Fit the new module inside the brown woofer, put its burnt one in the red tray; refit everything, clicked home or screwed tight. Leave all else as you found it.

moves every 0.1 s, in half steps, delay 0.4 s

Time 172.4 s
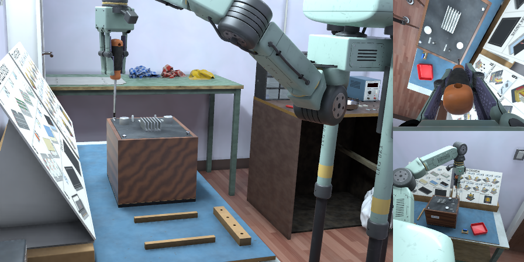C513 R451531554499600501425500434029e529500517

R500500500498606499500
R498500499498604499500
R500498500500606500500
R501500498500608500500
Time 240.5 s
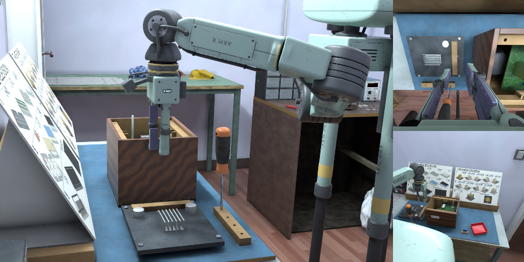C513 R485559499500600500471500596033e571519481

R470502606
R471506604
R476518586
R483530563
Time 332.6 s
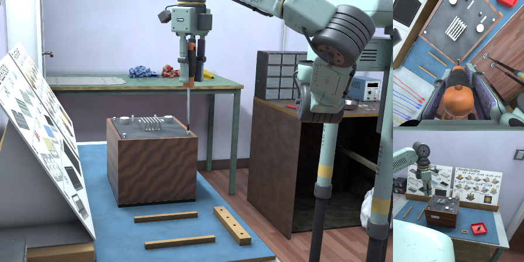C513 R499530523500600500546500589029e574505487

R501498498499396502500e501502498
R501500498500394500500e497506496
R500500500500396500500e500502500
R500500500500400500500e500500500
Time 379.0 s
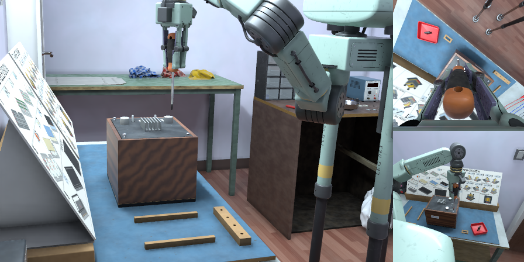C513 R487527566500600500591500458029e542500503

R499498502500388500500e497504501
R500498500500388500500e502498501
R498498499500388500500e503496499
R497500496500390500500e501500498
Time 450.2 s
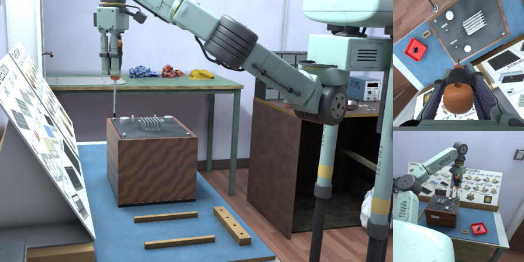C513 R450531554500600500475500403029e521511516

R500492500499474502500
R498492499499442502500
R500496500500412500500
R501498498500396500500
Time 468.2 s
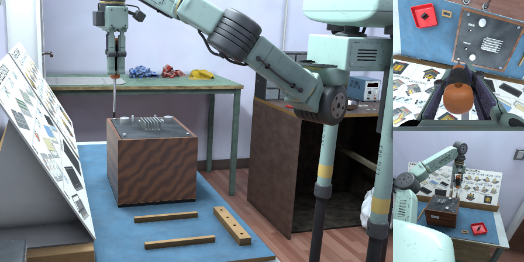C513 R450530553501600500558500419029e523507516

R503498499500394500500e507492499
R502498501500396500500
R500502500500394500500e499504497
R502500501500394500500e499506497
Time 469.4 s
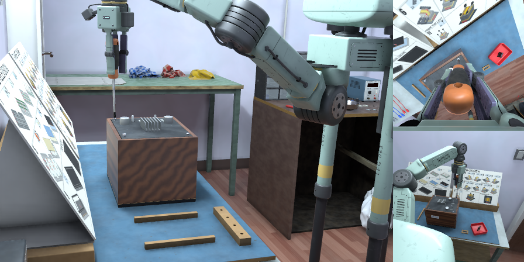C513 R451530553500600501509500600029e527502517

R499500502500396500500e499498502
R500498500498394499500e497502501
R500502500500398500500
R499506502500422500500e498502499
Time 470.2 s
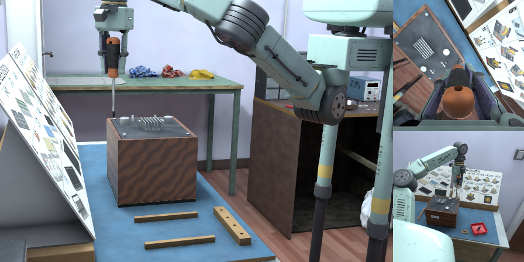C513 R451531554499600500403499523029e527501517

R500502500500610500500
R500502500500612500500e495512497
R500502500500610500500
R499502497500610500500
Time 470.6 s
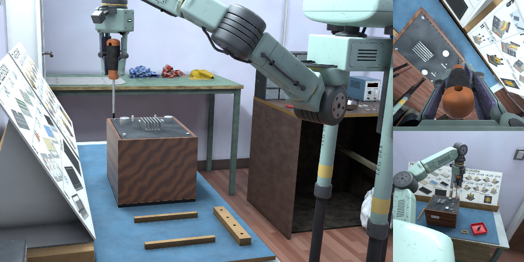C513 R451532554500600500412500547029e525505516

R498502499501612498500
R498502499503612499500
R498502499503610499500
R501502498500610500500e496506498
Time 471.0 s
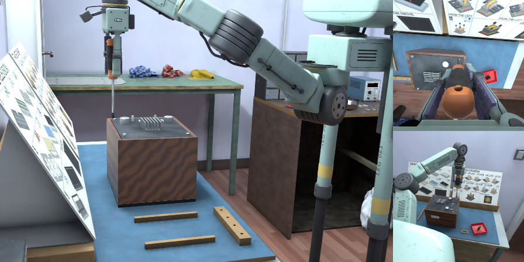C513 R451532553499600499484501599029e523509515

R500502500500610500500e501498498
R500502500501610498500
R497502501501610498500e498500504
R497502501501610498500
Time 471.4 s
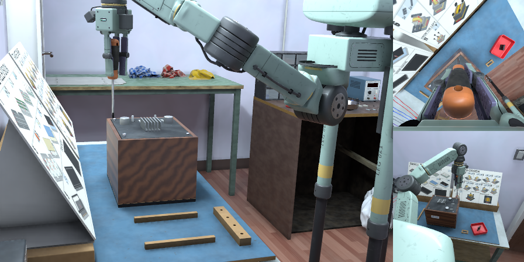C513 R451532553500600500553500585029e522512515

R499502502501612498500e499498502
R499500502503612499500e502496501
R499500502503612499500
R499500502503612499500e499500502
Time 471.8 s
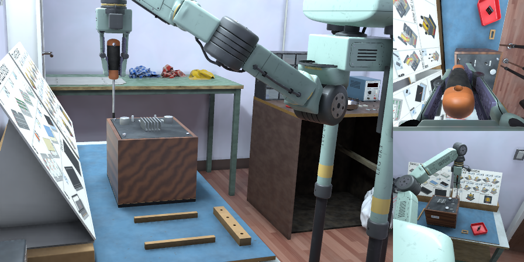C513 R451532553500600500598500520029e522511515

R501500503501612498500
R501500503501612498500e499498502
R501500503501612498500
R502502501499612497500e498498504
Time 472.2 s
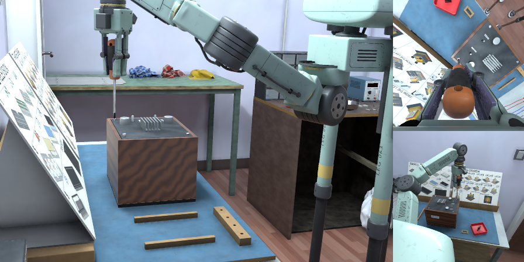C513 R450532553500600500581500442029e521512515

R502502501500602500500
R502502501501566498500e502498501
R500502500501526498500
hold
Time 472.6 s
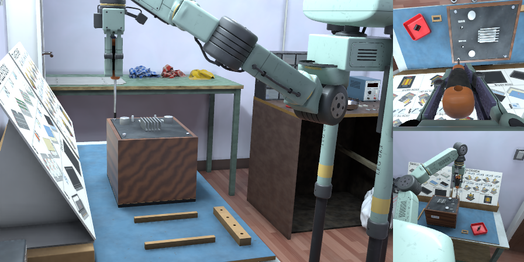C513 R450532554500600500513500401029e521511515

hold
R500494500
R500486500498494499500
R500480500498476499500
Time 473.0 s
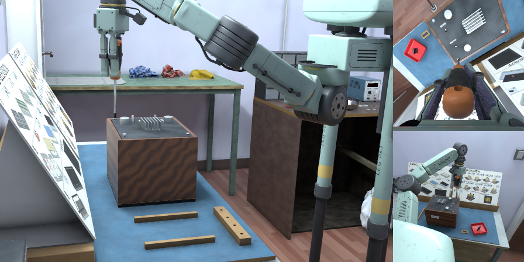C513 R450532554500600500473500404029e522511515

R501480498500452500500
R501484498499422502500e512474506
R501486498499400502500
R500490500499388502500
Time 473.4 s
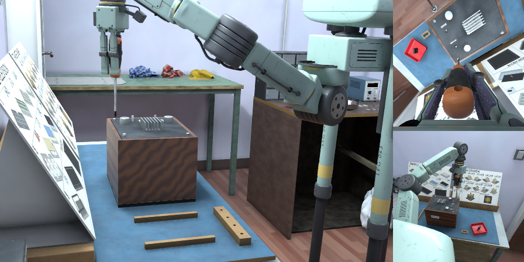C513 R450530554500600499477500403029e521510516

R497496501502388501500
R497500501502390501500
R497500501500390500500
R496500503500390500500
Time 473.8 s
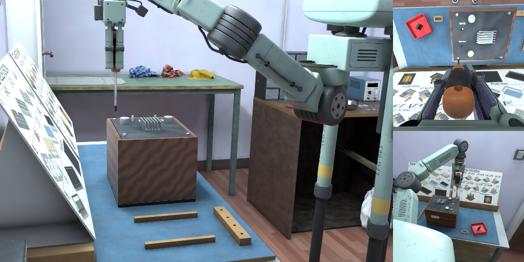C513 R450527554500600499537499407029e523505518

R496498503500386500500
R497500501500388500500
R497500501500390500500e500496504
R499498502500388500500e496502503
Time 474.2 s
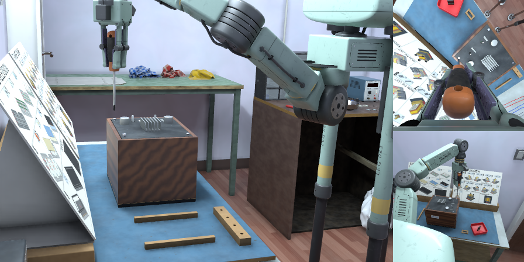C513 R450527554500600500596500473029e525501520

R499500502500388500500e497502501
R499500502500388500500e500500500
R500500500500388500500e498500499
R503500499500388500500e499500497
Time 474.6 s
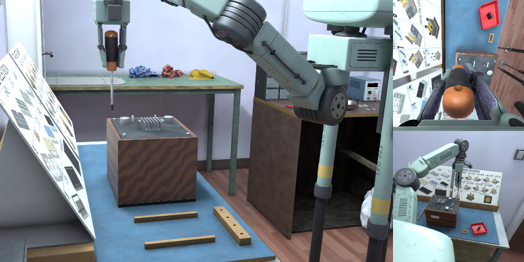C513 R449527554500600500590500544029e526499521

R503500499500388500500e502500496
R503498499500386500500e504498497
R504498500500390500500e504498497
R505500498500390500500e503500495
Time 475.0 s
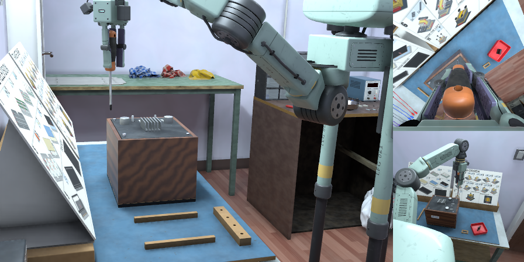C513 R449527555500600500529499596029e526500521

R505500498500390500500e503500495
R503500499500386500500e502500496
R503500499500388500500e502500496
R503502499500388500500e502500496
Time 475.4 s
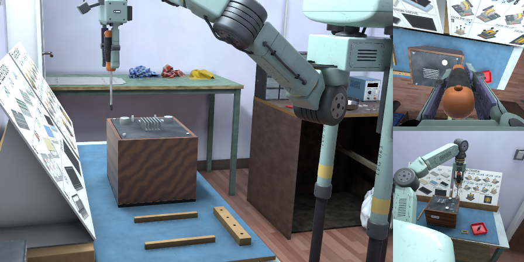C513 R450527554500600501449499586029e526500520

R501504498500390500500e501500498
R500504500500388500500e500500500
R500502500500394500500e500500500
R500502500500434500500
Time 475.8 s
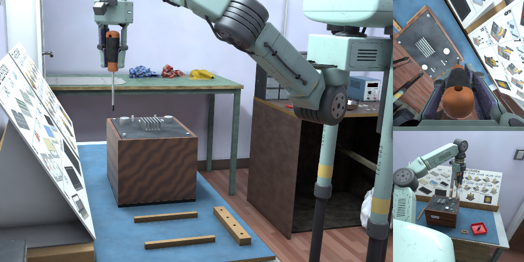C513 R451527554499600500402499520029e527500519

hold
R500500500500496500500
hold
hold
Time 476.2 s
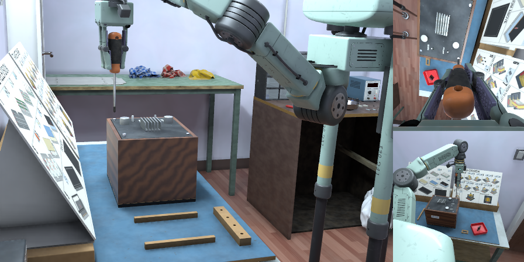C513 R451528554499600500416499446029e527500519

R502482501
R504468497500502500500e494498508
R519474481500514500500e506502488
R537492458500526500500
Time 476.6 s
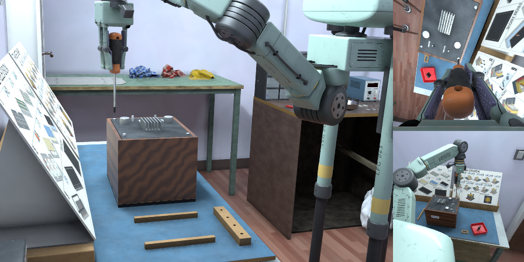C513 R451528554499600500418499442029e527499519

R558500440501538498500
R572500427501548498500
R577502421501552498500
R577506421501554498500
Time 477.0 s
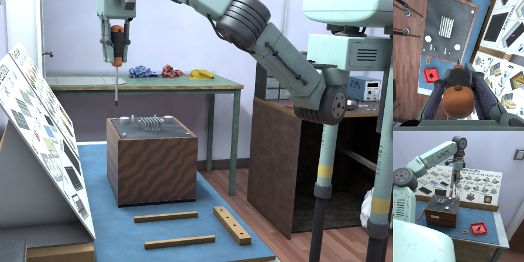C513 R454523550499600500413499451029e530499516

R577508421499554497500
R575510420499552497500
R574514421499552497500e576526449
R574520421501552498500e584522456
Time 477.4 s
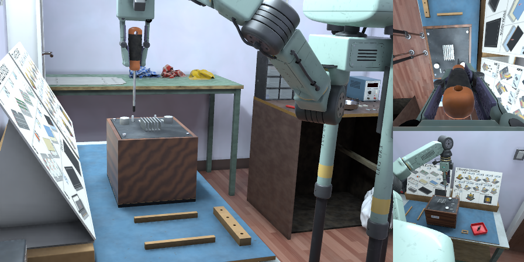C513 R468524536499600501402499480029e541501504

R573522423501552498500e587522462
R573526425498552499500e583526466
R573534425498554499500e584532469
R570542426501554498500e588528478
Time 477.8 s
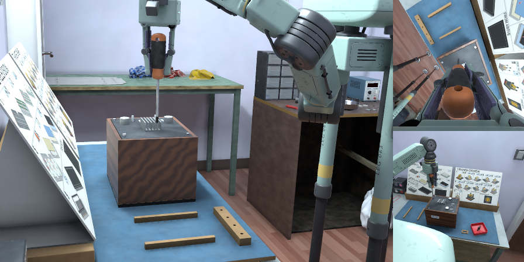C513 R484527518500600500402500520029e556507491

R564550432501552498500e593512490
R562560437498552499500e597502500
R555574445498552499500e584514498
R544584453500552500500e567528496
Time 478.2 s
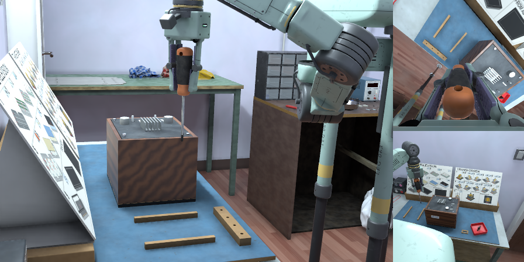C513 R499533502499600500417499556029e575513483

R531590466500550500500e552532495
R520586479500544500500e536540492
R509566491500532500500
R502544496500518500500
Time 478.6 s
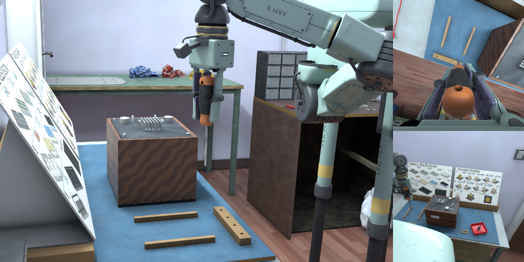C513 R511547489500600500444500583029e594516481

R500520500
R500506500500502500500
hold
hold
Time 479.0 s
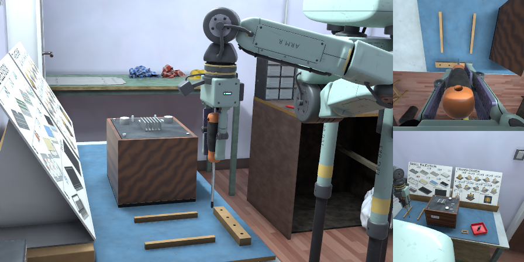C513 R515564485500600500469500595029e602524479

R515500506501500498500e518484509
R532504512e534470517
R540506514502500496500e538476518
R537508512e531498509
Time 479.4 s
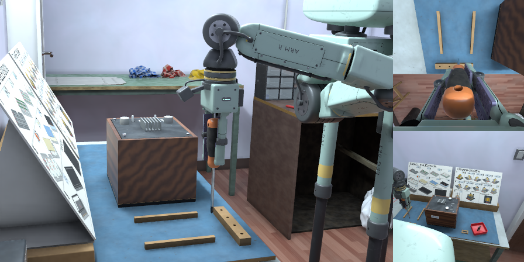C513 R515566485500600500471500596029e603526479

R521508507e516504504
R505506503501500498500
R500516500
R500524500
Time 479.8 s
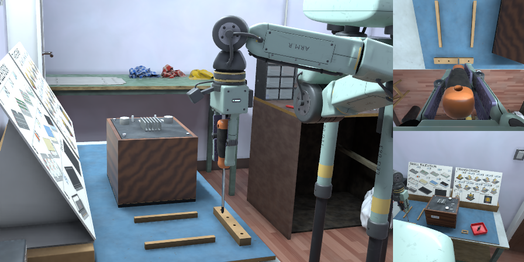C513 R521567487502600501471500596029e608521481

R500518500
hold
hold
hold
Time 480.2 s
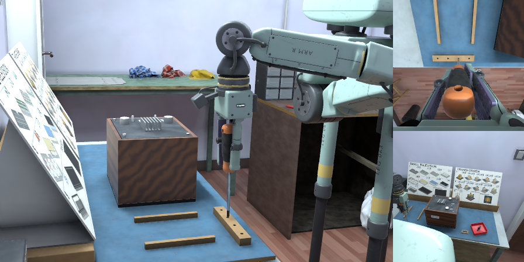C513 R523570487503600501471500596029e610522481

R500506500
R500512500
R500510500
hold
hold
